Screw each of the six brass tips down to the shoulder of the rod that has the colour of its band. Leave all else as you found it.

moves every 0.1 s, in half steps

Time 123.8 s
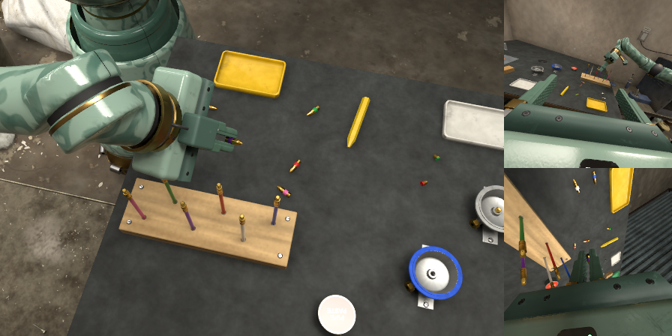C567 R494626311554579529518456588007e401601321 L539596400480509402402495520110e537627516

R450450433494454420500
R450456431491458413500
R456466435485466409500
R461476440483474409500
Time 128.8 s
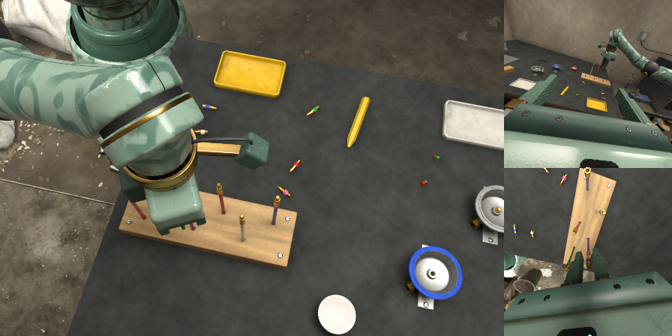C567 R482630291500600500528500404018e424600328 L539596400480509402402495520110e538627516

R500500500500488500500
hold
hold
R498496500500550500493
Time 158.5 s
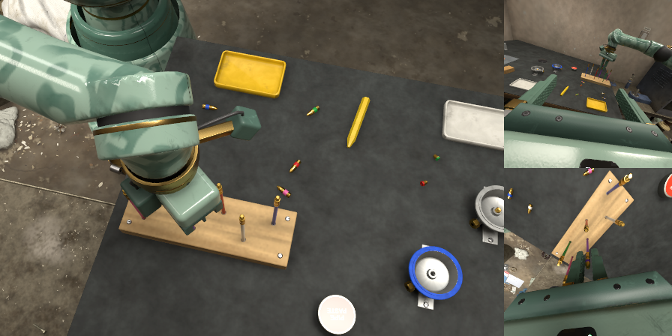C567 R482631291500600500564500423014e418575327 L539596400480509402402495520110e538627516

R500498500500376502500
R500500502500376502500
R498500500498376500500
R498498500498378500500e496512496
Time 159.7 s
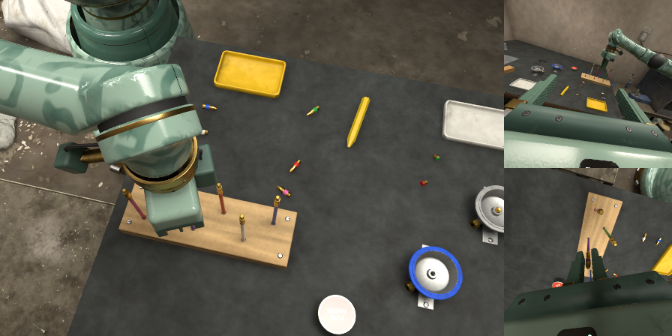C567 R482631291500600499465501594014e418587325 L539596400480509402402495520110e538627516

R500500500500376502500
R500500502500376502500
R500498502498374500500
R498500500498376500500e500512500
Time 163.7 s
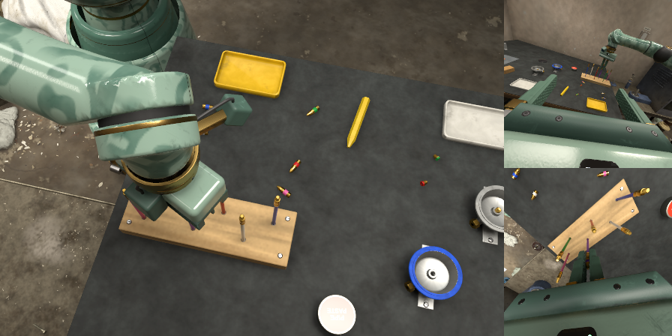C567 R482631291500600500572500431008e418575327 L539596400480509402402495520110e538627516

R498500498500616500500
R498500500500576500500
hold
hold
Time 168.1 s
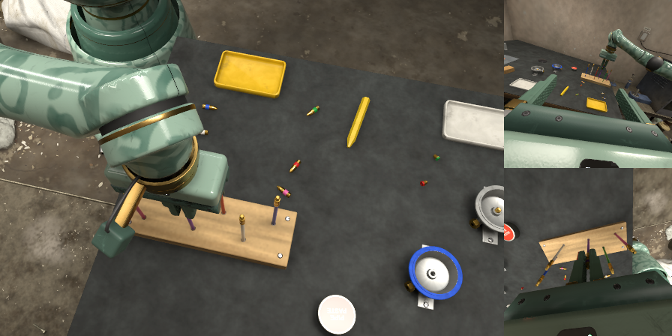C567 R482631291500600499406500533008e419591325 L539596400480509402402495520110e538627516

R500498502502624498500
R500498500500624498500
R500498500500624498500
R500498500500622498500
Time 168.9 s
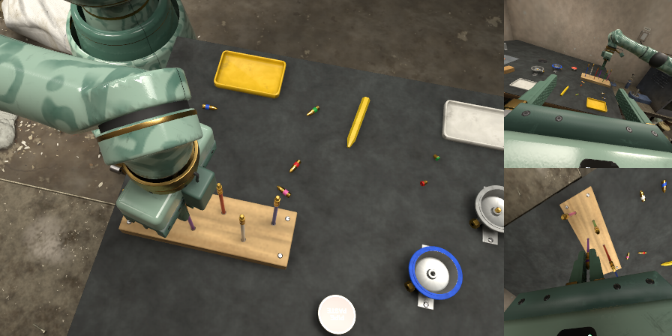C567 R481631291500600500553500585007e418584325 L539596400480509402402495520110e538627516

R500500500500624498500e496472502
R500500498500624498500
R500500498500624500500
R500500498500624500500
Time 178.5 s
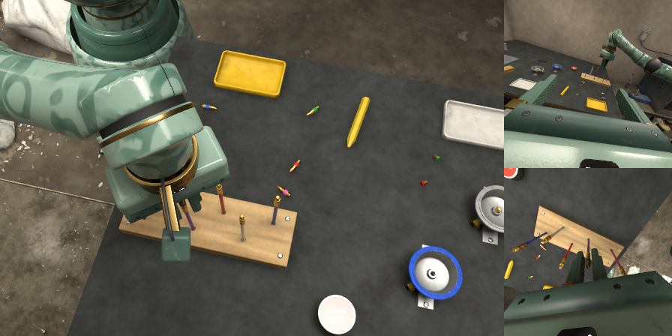C567 R482631291501600500416501446014e421595326 L539596400480509402402495520110e538627516

R498500500500376502500
R500500500498374502500
R500498500498384500500
R498498502500426500500
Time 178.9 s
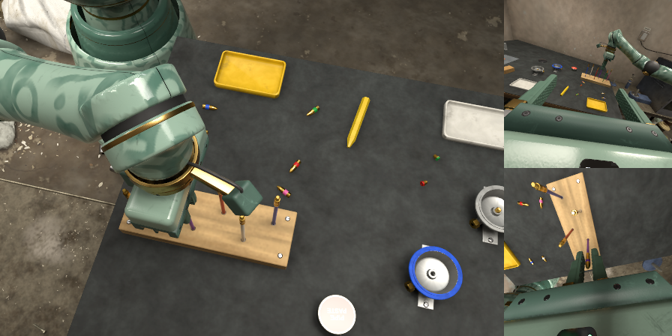C567 R482631291500600501484501401014e423598327 L539596400480509402402495520110e538627516

hold
hold
R500500500
hold
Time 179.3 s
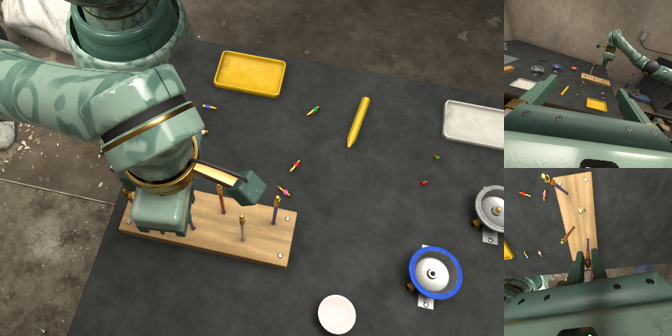C567 R482631291500600501489501401014e423598327 L539596400480509402402495520110e538627516

hold
R500498500500550500495
R500498500498598500500
R498498500498622500496
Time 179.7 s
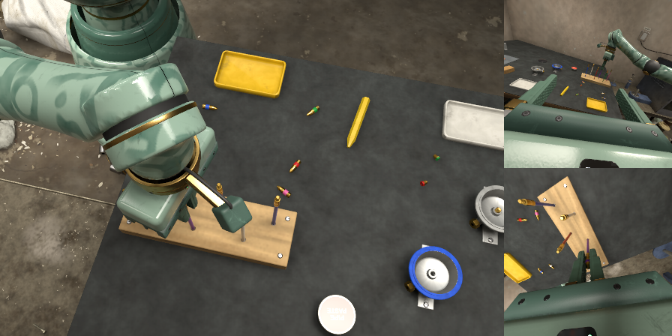C567 R482631291500600500447499415008e423597327 L539596400480509402402495520110e538627516

R498498502500624498497
R498498502502626498500
R500498502502624498500
R500498500500622500500
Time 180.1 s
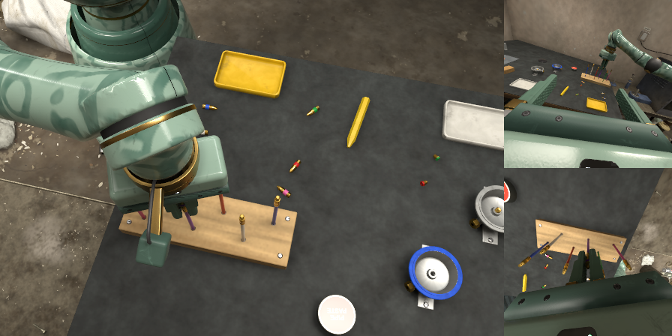C567 R482631291500600500401500489008e421594326 L539596400480509402402495520110e538627516

R500498500500622500500e492476498
R500498500500624498500
R500498500500626498500
R500498500502624498500
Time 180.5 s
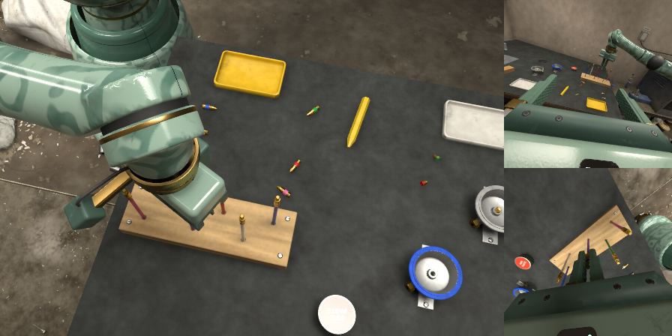C567 R481631291500600500422500562008e419590325 L539596400480509402402495520110e538627516

R500498500502624498500
R500498500500624498500
R500498500500624500500
R500498500500622498500
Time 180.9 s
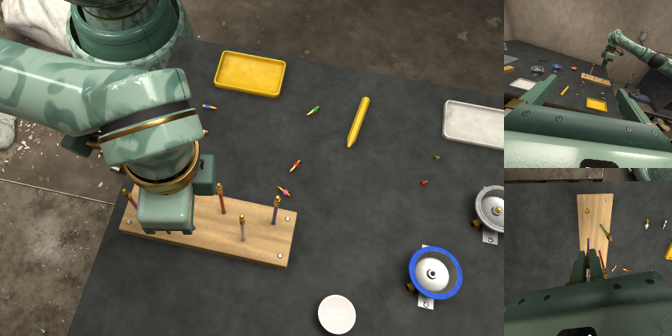C567 R481631291499600500511500599008e419586325 L539596400480509402402495520110e538627516

R500498500500622498500
R500498500500624498500e500476500
R500498500500622498500
R500498500500624498500
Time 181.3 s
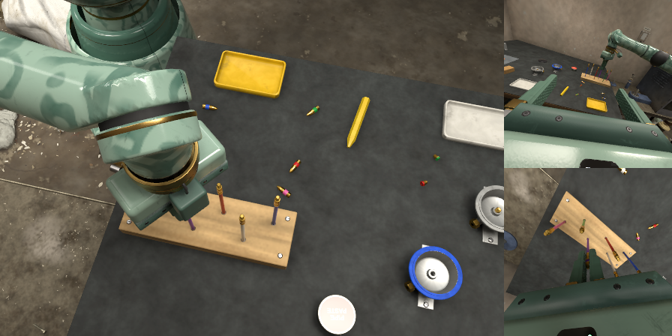C567 R482631291500600500578500563008e418582325 L539596400480509402402495520110e538627516

R500498500502624498500
R500498500502624498500
R500498500500622500500
R500498500500624500500e506476506
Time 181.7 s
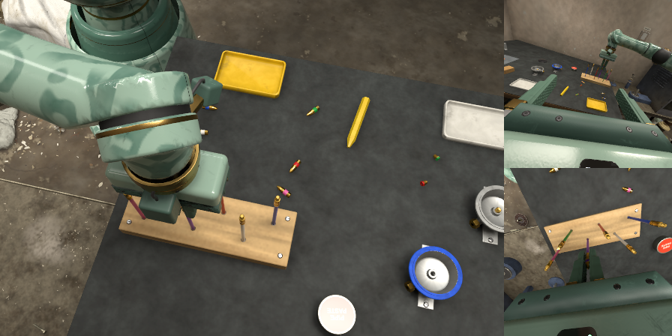C567 R482631291499600500595501468008e418578326 L539596400480509402402495520110e538627516

R500498500500624498500
R500500500500624498500
R500500500500616498500
R498500500500574498500
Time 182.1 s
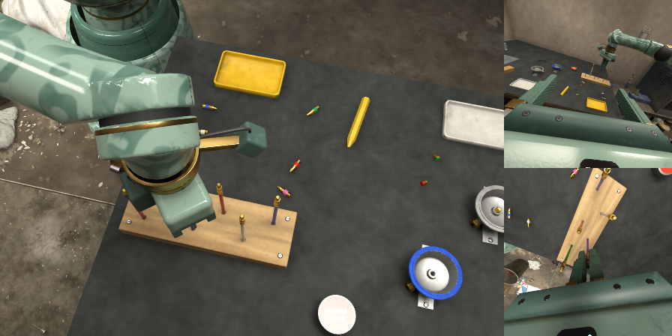C567 R482631291500600500539500408008e419574327 L539596400480509402402495520110e538627516

R498498500500530498500
hold
hold
R500498500500450500507e502504500
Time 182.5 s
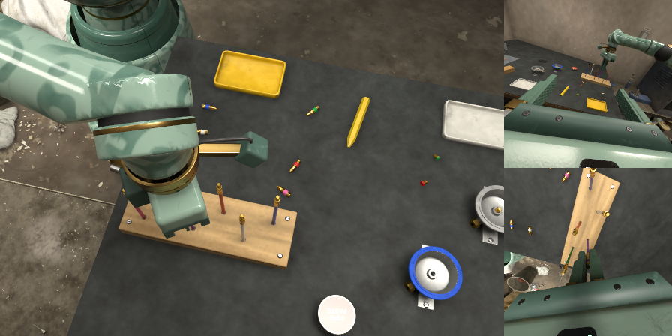C567 R482631291500600500534500406008e418573327 L539596400480509402402495520110e538627516

R500498500498400502500
R500500500498376502500
R498500500500374500500
R498500500500378500500
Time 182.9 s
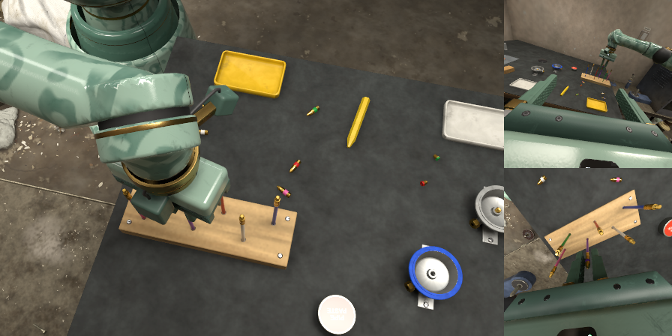C567 R482631291500600500591500458015e418577326 L539596400480509402402495520110e538627516

R498498502500376500500
R500498502498376502500
R500500502498376502500e502514498
R500500500498376502500
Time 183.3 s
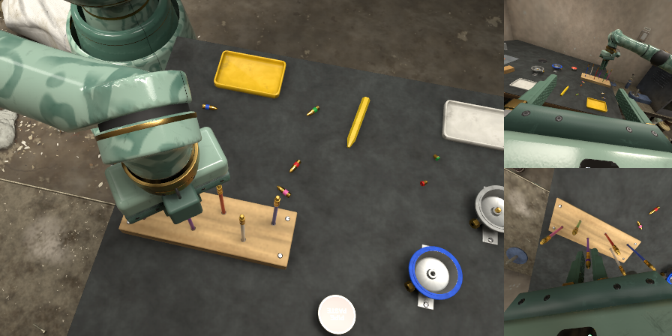C567 R482631291500600500584500554015e418581325 L539596400480509402402495520110e538627516

R500500502500376500500
R500500500500378500500
R498500500498376502500
R500498502498376502500
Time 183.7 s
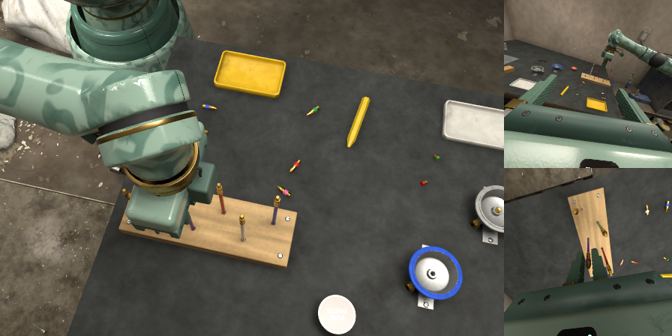C567 R481631291500600500510500599015e418585325 L539596400480509402402495520110e538627516

R500498502498376502500
R500500500500376502500
R498500500500378500500
R498500502498378500500
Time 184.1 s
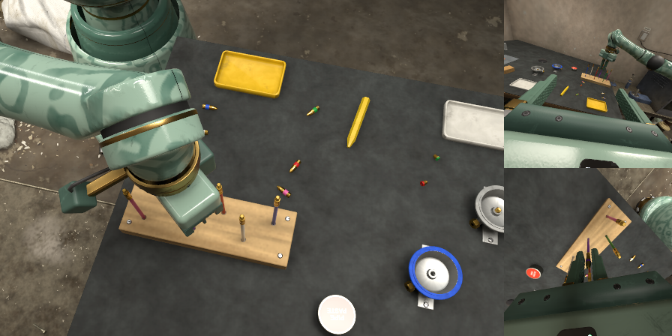C567 R482631291500600501437499577015e419589325 L539596400480509402402495520110e538627516

R498498500498378500500
R500498500498376502500e506510502
R500500500498376502500
R500500502498378500500
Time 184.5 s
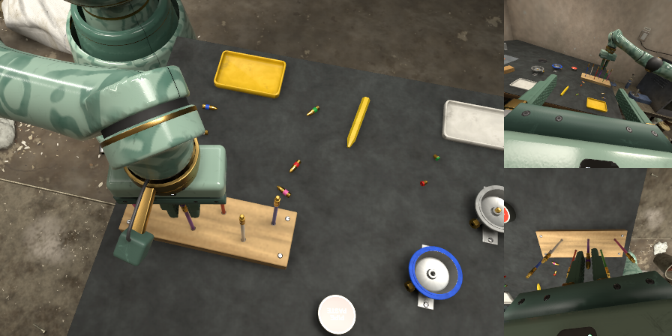C567 R482631291500600500401500489015e420592325 L539596400480509402402495520110e538627516

R500498502500376500500
R500498502500376502500
R500500502498376502500
R498500500498376500500
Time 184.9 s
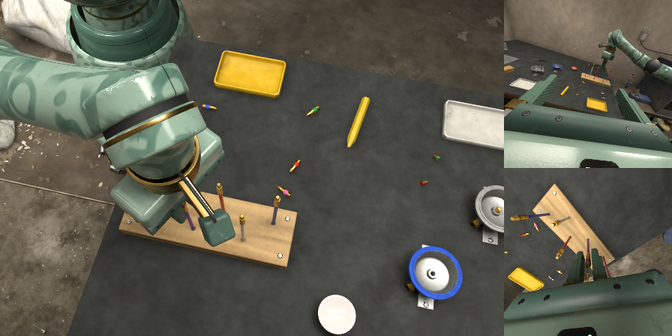C567 R482631291500600500437500422015e422596326 L539596400480509402402495520110e538627516

R498500500500384500500
R500498500500424500500
hold
hold
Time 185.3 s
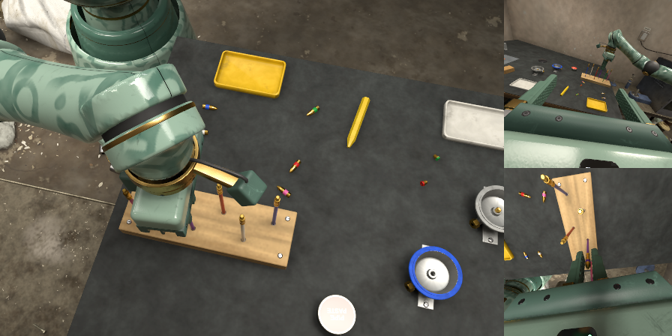C567 R482631291500600500488500401015e423598327 L539596400480509402402495520110e538627516

hold
R498498502500550500495
R498498502500600500500
R498498500500620500496
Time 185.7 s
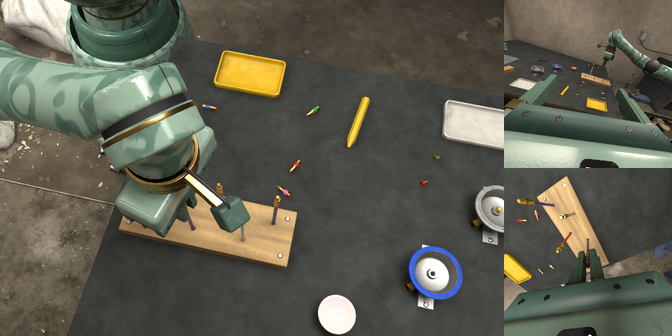C567 R482631291500600500445500416008e422597326 L539596400480509402402495520110e538627516

R498500500502622498497
R498498500502622498500
R498498500500622500500
R498498500500624500497
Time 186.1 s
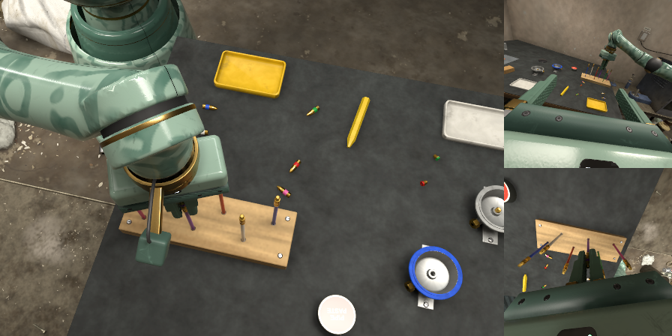C567 R482631291500600500401500489007e420593325 L539596400480509402402495520110e538627516

R498498500500622500500
R498498500502624498500
R498498500502626498500
R498498500500624498500
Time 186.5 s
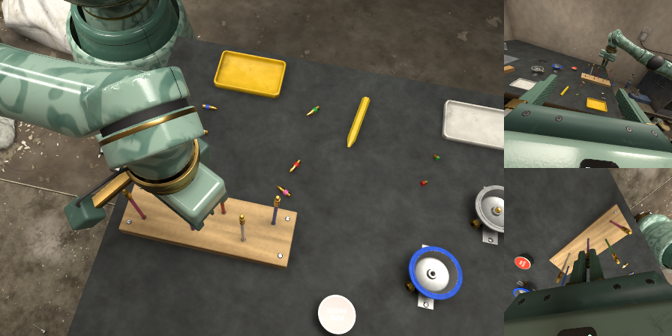C567 R482631291500600500429500571007e419590325 L539596400480509402402495520110e538627516

R498498500500624500500
R498498500500624498500
R498498500500622498500e494476500
R498498500500624498500
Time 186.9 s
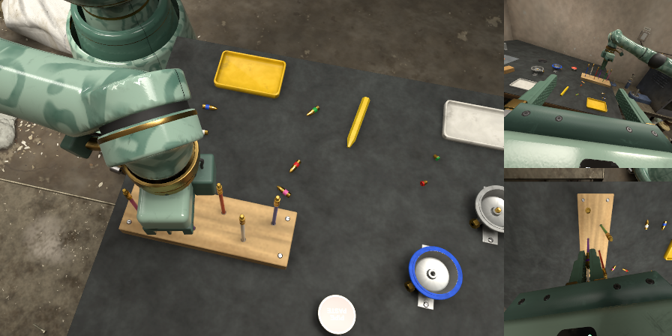C567 R481631291500600500510500600008e418586325 L539596400480509402402495520110e538627516

R498498500500626498504
R500498500500626498500
R500498500500622500500
R500498500502624500500
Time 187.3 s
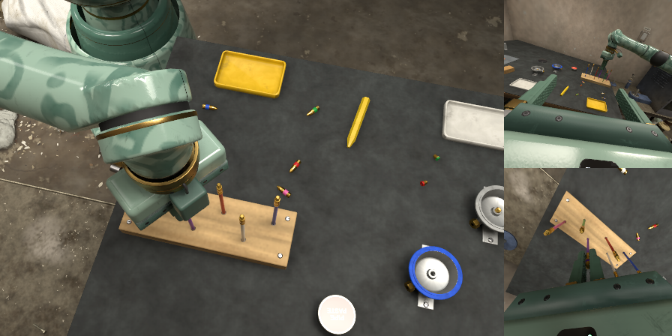C567 R482631291500600500584500554008e418582325 L539596400480509402402495520110e538627516

R498498500502624498500
R498498500500624498500e498474502
R498498500500624500500
R498498500500622500500
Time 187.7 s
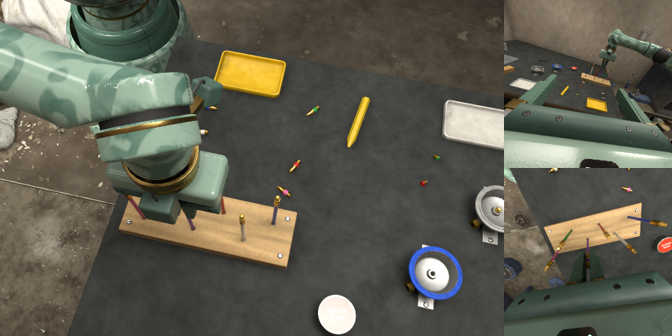C567 R482631291499600500595501468008e418577326 L539596400480509402402495520110e538627516

R498498500500622498500
R500498502500622498500
R500498502500616498500
R500498500500576498500
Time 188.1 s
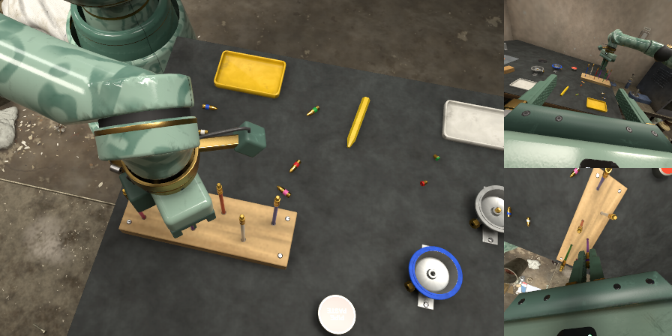C567 R481631291500600500540500408008e419574327 L539596400480509402402495520110e538627516

hold
hold
hold
R500478502500500500511
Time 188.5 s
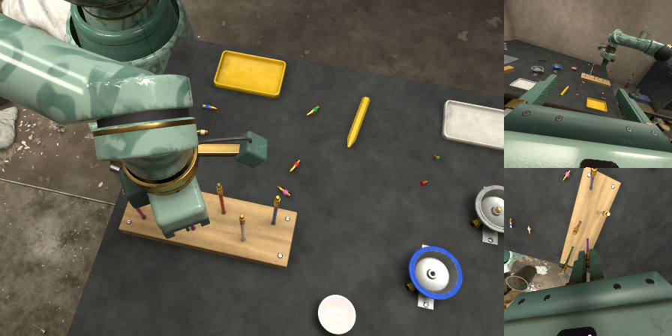C567 R481631291500600500535500406010e418574327 L539596400480509402402495520110e538627516

R504456506
R515432519500498500500e515466519
R528424532502496498500e527462526
R543436548502492496500
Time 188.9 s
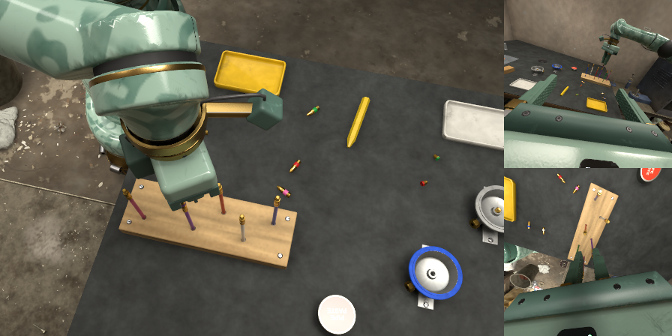C567 R485619294501600501536500407019e421567330 L539596400480509402402495520110e538627516

R557460561504488494500
R564486570504486494500
R568506574504488494500
R568522574504488494500
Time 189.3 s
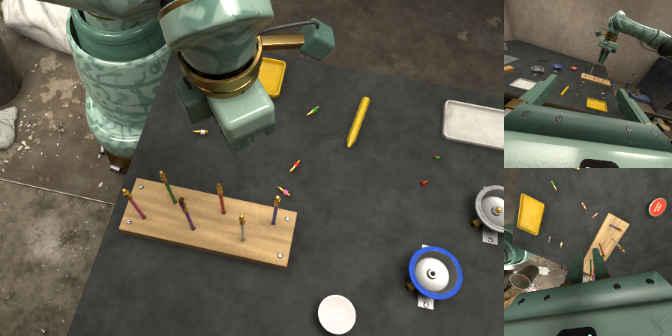C567 R499616310505600504545501411019e429566335 L539596400480509402402495520110e538627516

R566530572504488492500
R564536570504488492500
R560540565504488492500
R560548565504488492500
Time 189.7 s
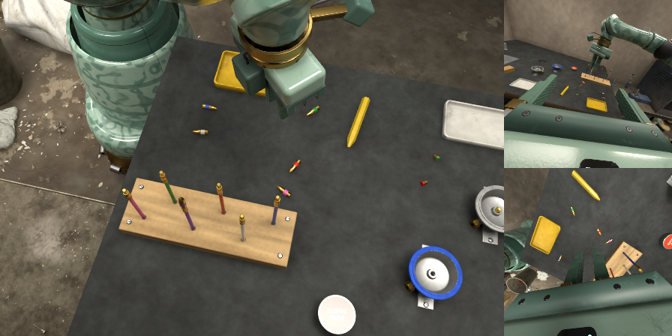C567 R513624324509599508553502415019e437570339 L539596400480509402402495520110e538627516

R559552561502488492500
R559556559502488492500e538534528
R553558555502488492500e538534528
R543556546502490492500e531536522
